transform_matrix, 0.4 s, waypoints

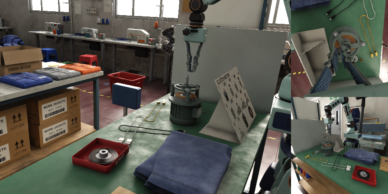R 482 -85 292, 0 0 -100, 100 10 0, 12. Base. Camera 64 1067 520, 48 -82 -31, -86 -51 5
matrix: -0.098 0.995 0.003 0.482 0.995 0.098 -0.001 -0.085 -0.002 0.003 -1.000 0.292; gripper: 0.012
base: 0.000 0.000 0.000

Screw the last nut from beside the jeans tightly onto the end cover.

matrix: -0.117 0.993 -0.002 0.472 0.993 0.117 -0.009 -0.165 -0.009 -0.003 -1.000 0.274; gripper: 0.000
